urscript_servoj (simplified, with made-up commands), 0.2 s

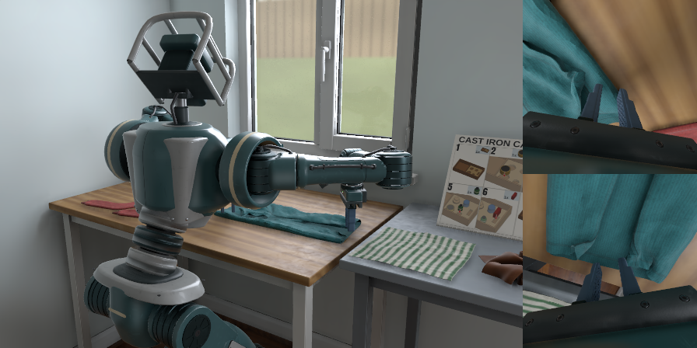R joints 91 57 -98 104 -91 83 -79, 451 -275 787, 0 -1 -100, 81 59 -1, 27. L joints 103 39 -110 126 92 -75 -52, 342 122 798, 0 -1 -100, -68 73 0, 25. Torso joints 258. Base. Camera -810 -861 1291, 78 57 -24, 59 -81 -1
right: servoj([1.5933, 0.9961, -1.7184, 1.8214, -1.5940, 1.4496, -1.3769])
right: rq_move(192)
left: servoj([1.7983, 0.6840, -1.9128, 2.2033, 1.5988, -1.3031, -0.9056])
left: rq_move(198)
set_torso([0.258])
set_base([0.000, 0.000, 0.0000])

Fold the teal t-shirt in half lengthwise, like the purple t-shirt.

right: servoj([1.6112, 1.0019, -1.7076, 1.8296, -1.5795, 1.4720, -1.4635])
right: rq_move(183)
left: servoj([1.8214, 0.7022, -1.8985, 2.2208, 1.6257, -1.3204, -0.8319])
left: rq_move(191)
